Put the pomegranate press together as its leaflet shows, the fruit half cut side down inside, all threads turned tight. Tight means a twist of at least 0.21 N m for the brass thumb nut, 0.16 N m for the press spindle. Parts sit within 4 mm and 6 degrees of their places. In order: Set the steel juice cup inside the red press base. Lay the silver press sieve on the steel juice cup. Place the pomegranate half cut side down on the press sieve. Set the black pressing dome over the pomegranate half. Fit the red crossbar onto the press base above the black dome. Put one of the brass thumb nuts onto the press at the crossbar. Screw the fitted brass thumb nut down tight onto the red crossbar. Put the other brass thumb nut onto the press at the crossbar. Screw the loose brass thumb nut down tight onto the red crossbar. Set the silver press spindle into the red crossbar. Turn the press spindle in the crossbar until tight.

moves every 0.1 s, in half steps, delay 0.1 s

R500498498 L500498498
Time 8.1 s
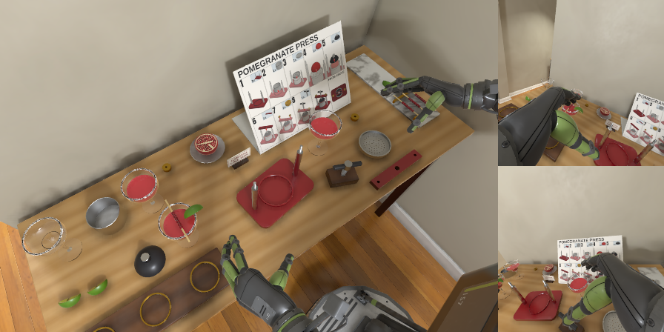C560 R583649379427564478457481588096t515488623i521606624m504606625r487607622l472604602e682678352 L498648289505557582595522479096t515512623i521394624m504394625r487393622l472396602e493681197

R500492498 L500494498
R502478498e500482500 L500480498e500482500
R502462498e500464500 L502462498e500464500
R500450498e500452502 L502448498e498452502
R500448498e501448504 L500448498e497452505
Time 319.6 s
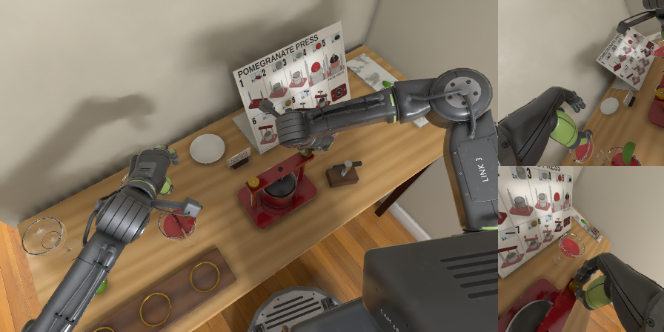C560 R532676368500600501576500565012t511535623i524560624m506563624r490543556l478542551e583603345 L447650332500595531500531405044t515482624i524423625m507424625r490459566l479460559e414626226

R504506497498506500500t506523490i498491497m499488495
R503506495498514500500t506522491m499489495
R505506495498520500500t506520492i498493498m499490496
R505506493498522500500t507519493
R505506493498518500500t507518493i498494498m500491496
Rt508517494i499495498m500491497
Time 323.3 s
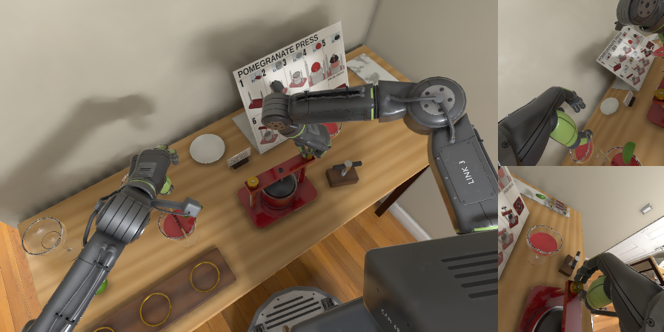C560 R533676367501600500599499511009t503536621i524558623m506563624r489543556l478542551e575608345 L447650332500595531500531405044t515482624i524423625m507424625r490459566l479460559e414626226

R502506498500512502500
R501506496498514502500e492498497
R501506496498514502500
R501506496500510500500
hold
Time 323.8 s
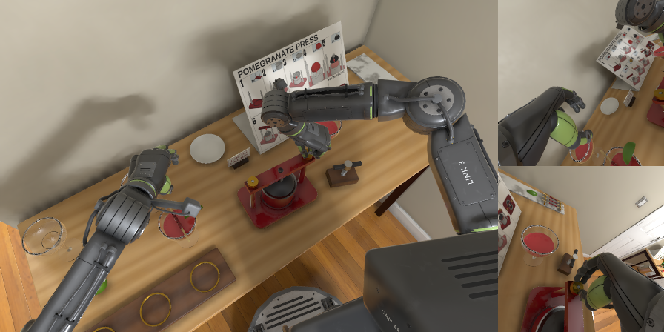C560 R533676367500600500600500502009t502536621i524558623m506563623r489543556l478542551e574607345 L447650332500595531500531405044t515482624i524423625m507424625r490459566l479460559e414626226

Rt514516495m500491497
hold
R502498500500500500500
hold
hold
hold
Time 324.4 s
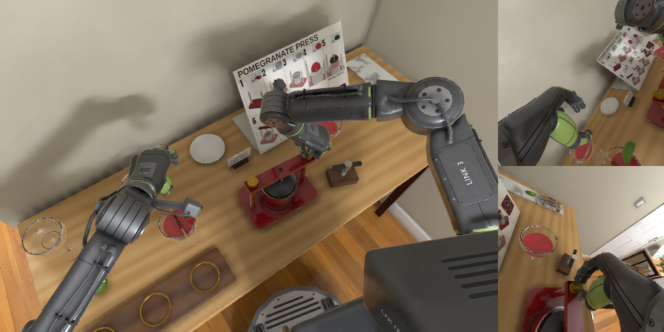C560 R533676367501600500600499502009t503536621i524558623m506563624r489543556l478542551e574608345 L447650331500595531500531405044t515482624i524423625m507424625r490459566l479460559e414626226

R504498499500500500500
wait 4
Rt513513496i499497499m500494497r500500501l500500501
Rt512501500i500505501m500502500r501498503l501498504
Rt510488502i501513502m500509501r501497508l501497507
Rt509485503i501515503m500511502r500499505l500499504
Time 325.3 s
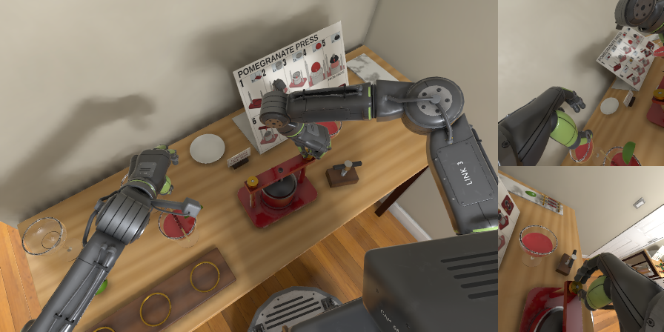C560 R533676367502600500600498503012t508535622i524560623m506563624r490542558l478541553e574607345 L447650331500595531500531405044t515482624i524423625m507424625r490459566l479460559e414626226

Rt506484503i500512502m500509502r500500503l500500502
Rt505487502m500504501r500500502l500500502
Rt502496501i499501500r500500502
Rt499501500r500500502
Rr500500502l501500501
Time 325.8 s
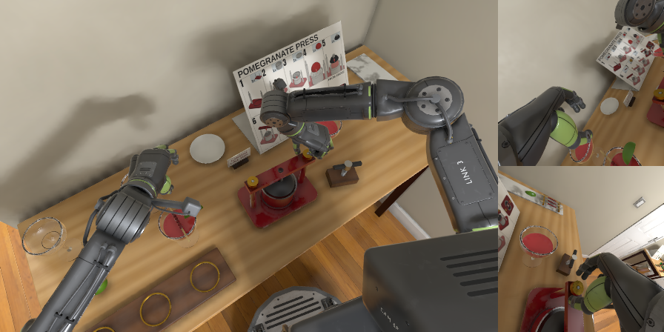C560 R533676367502600500600498502041t516517625i524574626m506574626r490541564l478539558e574607345 L447650332500595531500531405044t515482624i524423625m507424625r490459566l479460559e414626226

R502498498
Rl500500501
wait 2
R504498497501480504500
R501498496501454504500
R503494495500426502500
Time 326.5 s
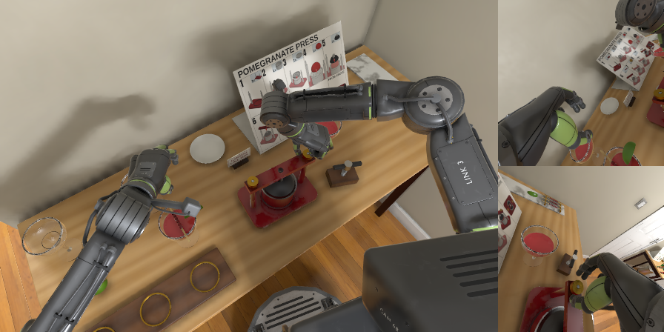C560 R533676367501600500600499508039t515519625i524574626m506574626r490541566l478539559e575607345 L447650332500595531500531405044t515482624i524423625m507424625r490459566l479460559e414626226

R504492497500406500500e540470496
R502494500502396500500e550470497
R502496500502396500500
R502498500502396500500
R502498500502396500500e583494500
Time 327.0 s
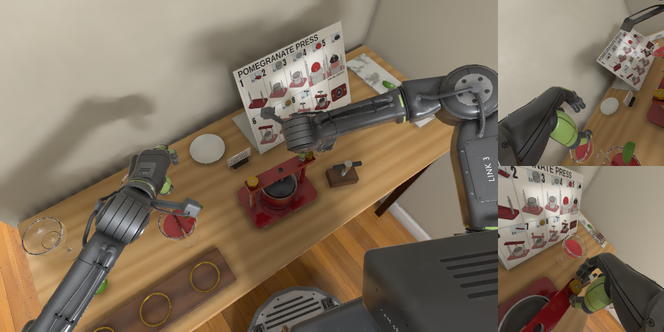C560 R533676367500600500560500580039t515519625i524574626m506574626r490541566l478539559e588600344 L447650331500595531500531405044t515482624i524423625m507424625r490459566l479460559e414626226

R502498500500396500500
R502498500500398500500e596510494
R502498500502398502500
R502496500502398502500e587520488
R504496499502410502500
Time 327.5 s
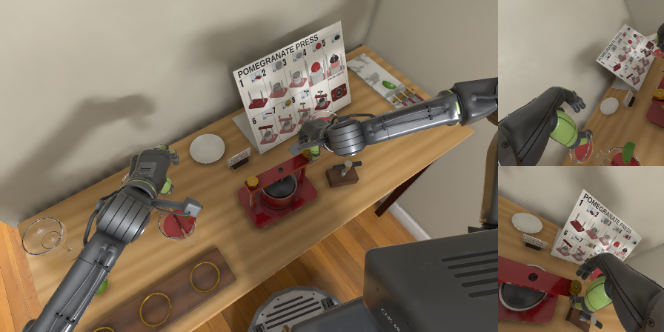C560 R532676367501600500467500594039t515519625i524574626m506574626r490541566l478539559e612602344 L447650332500595531500531405044t515482624i524423625m507424625r490459566l479460559e414626226

R504496501500424502500e545506488
R502500502500430500500
R500498502502432502500
R500500502502434502500e521552509
R500500502502436502500e518576516
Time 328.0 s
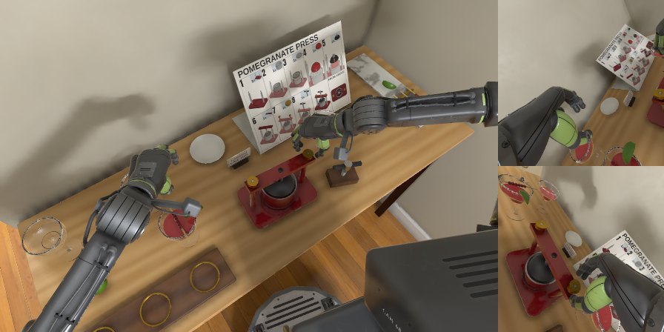C560 R532677366501600500411501546039t515519625i524574626m506574626r490541566l478539559e624606341 L447650332500595531500531405044t515482624i524423625m507424625r490459566l479460559e414626226

R504504499502434500500e508580517
R504504499502436500500
R502502498500458502500
hold
hold
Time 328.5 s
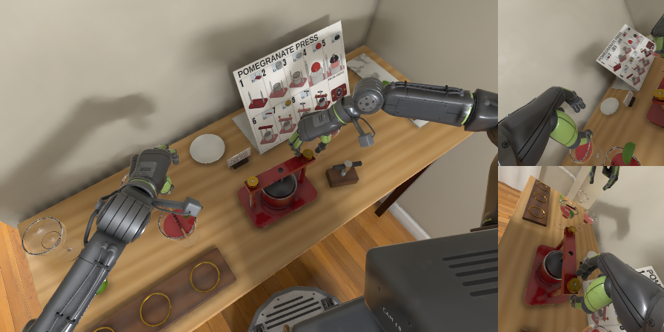C560 R532678367500600500400500494039t515519625i524574626m506574626r490541566l478539559e625622345 L447650332500595531500531405044t515482624i524423625m507424625r490459566l479460559e414626226

hold
R503504495
R505508495
R505506495
hold
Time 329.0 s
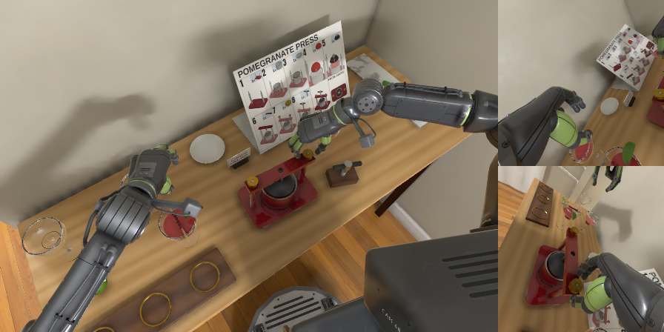C560 R532679366500600500400500493039t515519625i524574626m506574626r490541566l478539559e625622345 L447650332500595531500531405044t515482624i524423625m507424625r490459566l479460559e414626226

hold
hold
R502498500
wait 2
R500502500t500507500i500493500m500493500
R498504500t500505499i500496499m500497499
Rt501520496i499490498m500490497r500500498l501500498
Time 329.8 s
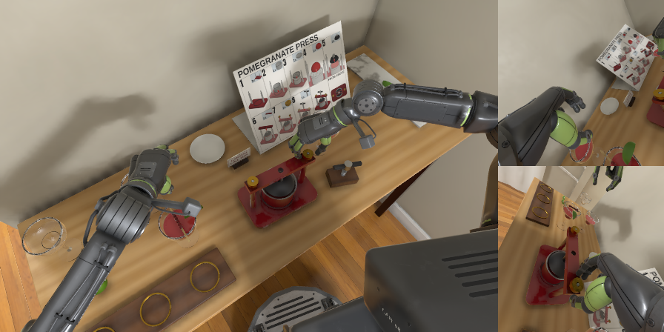C560 R532679366500600500400500493036t515521625i524572626m506572626r490541566l478539559e625623345 L447650332500595531500531405044t515482624i524423625m507424625r490459566l479460559e414626226

Rt500505500i500494500m500494500r500499500l501500500
Rt500498501i500497501m500496501
Rt500496500i500502500m500497501
Rt501515496i499494498m500495498
Rt503533488i498485495m499488494r500500498l500500498
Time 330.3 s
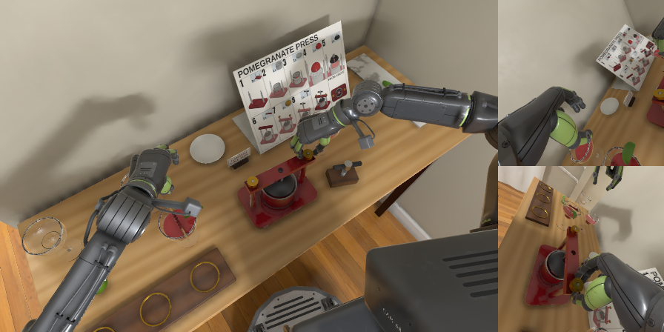C560 R532680366500600500400500493026t515524625i523566626m506564625r490540566l479539559e625623345 L447650332500595531500531405044t515482624i524423625m507424625r490459566l479460559e414626226

Rt504536486i498483494m499487493r500500497
Rt505535485i498482494m499487493l501500497
R499496496500508500500t506538483i498480493m499485493r500500497
R499496496500516500500t505534485i498482493m500488494r500500497l501500498
R499496496500520500500t506537482i497479492m500487493r500500497l500500498
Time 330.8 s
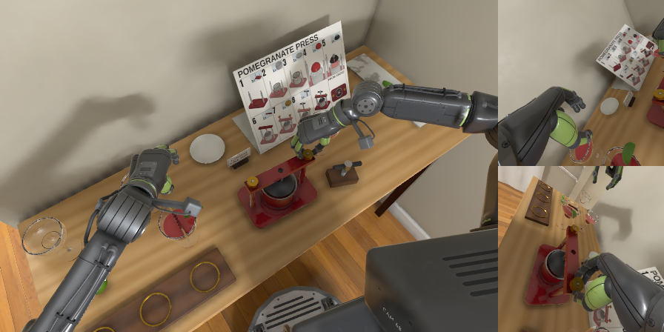C560 R532680366500600500400500495019t514529624i524565625m505560623r491540563l479539556e625623345 L447650332500595531500531405044t515482624i524423625m507424625r490459566l479460559e414626226

R499496496500520500500t507540480i496478491m500486493r500500497l500500498
R499496496500518500500t508539481i495479492r500500497l500500498
R500496498500514500500t509537482m500486493l500501498
R500496498500510500500t510535484i496481493m500487494r499501498l500501498
Rt510534485i497481493m500488494
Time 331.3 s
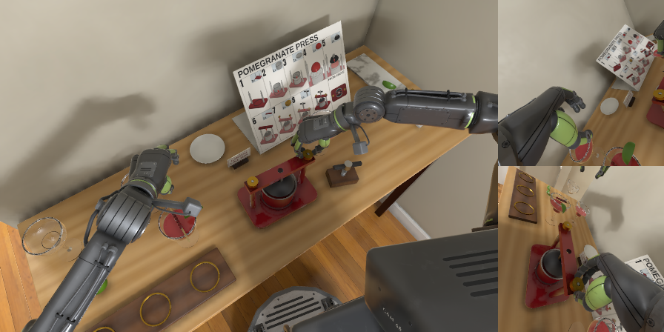C560 R532680366500600500401500512018t511530623i524565625m505561623r491539558l479540553e626620344 L447650332500595531500531405044t515482624i524423625m507424625r490459566l479460559e414626226

Rt510532486i497482493m500489495l500501499
Rt510531487i496483494r500502499l500501499
R500496498502502502500t511530488m500490496
R500496498500514500500e500486498
R502496498500528500500t511529488i497484494r500502499
R502496498500534500500
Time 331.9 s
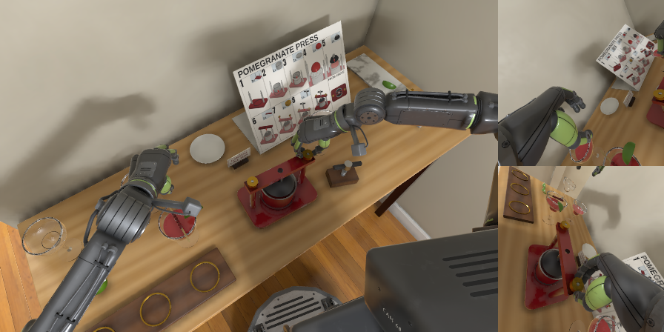C560 R532680366500600500402500517019t511529624i524565625m506561624r490542556l478541551e627619344 L447650332500595531500531405044t515482624i524423625m507424625r490459566l479460559e414626226

R501496496500534500500t512528489m500492496
R499496492500522500500t511528489i497482494m500495498
Rt511529488i497481493
Rt512530488
Rt512529488
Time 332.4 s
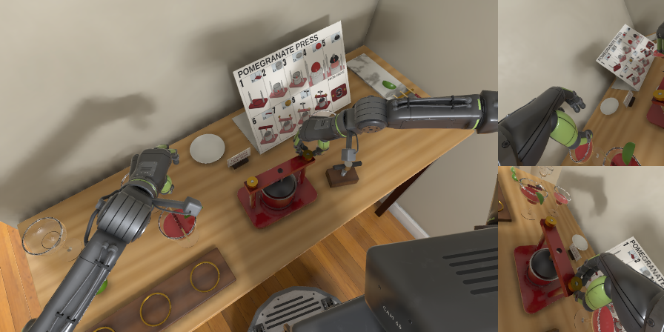C560 R533680367500600501408500539016t512530623i524565625m506557623r490543556l478541551e627615343 L447650332500595530500530405044t515482624i524423625m507424625r490459566l479460559e414626226

R500498498
hold
hold
Rt512529488m500498499
R500498498
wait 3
Rt512527489
Rt506514496i498491497m500499500
Rt499500500i500501500m500501500
Rt500498500i500502500m500503500
Rt500496500i500504500m500505500
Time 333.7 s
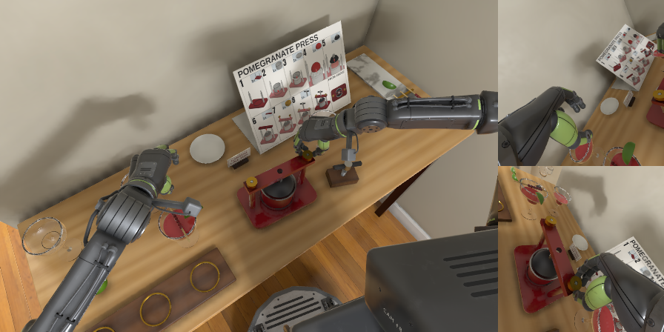C560 R532680367500600500408500539016t513530624i524566625m506557623r490543556l478541551e627615343 L447650332500595531500531405044t515482624i524423625m507424625r490459566l479460559e414626226

Rt501490500i500510500m500513501r500498502l500499501
Rt503490500i500508500m500513502r500499504l500499503
Ri500503500m500510502r500498507l501497504
Rt501498500m500505501l501499505
Rt500501501r500500504
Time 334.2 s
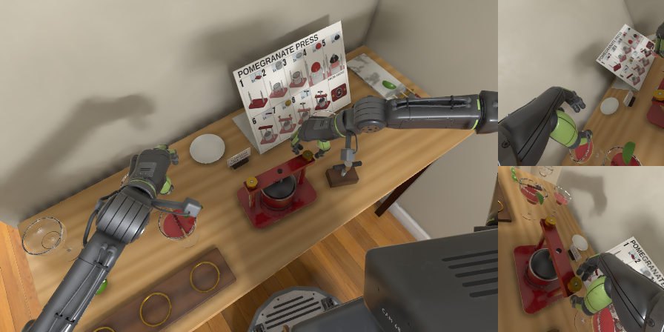C560 R532680367500600500408500539039t515519624i524575625m506571624r490542560l478540554e627615343 L447650332500595531500531405044t515482624i524423625m507424625r490459566l479460559e414626226

Rr500500502l500500503
Rr500500502
Rl500500502
Rm500501501r500500502
R503496495r500499501
R501496492
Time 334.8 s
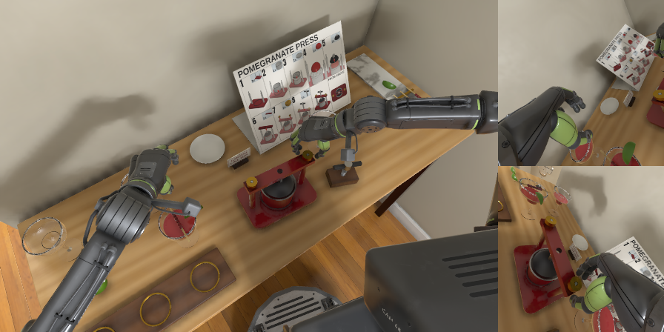C560 R532680367500600500408500539039t515519625i524574625m506573625r490541565l479539559e627615343 L447650332500595531500531405044t515482624i524423625m507424625r490459566l479460559e414626226

R501494490
R499496490
hold
R501498496
hold
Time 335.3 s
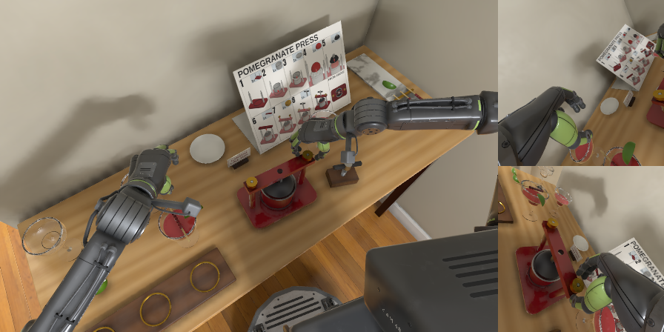C560 R532679365500600501408500539039t515519625i524574625m506574626r490540566l479539559e627615343 L447650332500595531500531405044t515482624i524423625m507424625r490459566l479460559e414626226

hold
Rt500502500m500498500
R502498498t500513500i500489501m500487500
hold
R502500498t500508500i500489500m500494500
Rt501503499i500497499m500498499
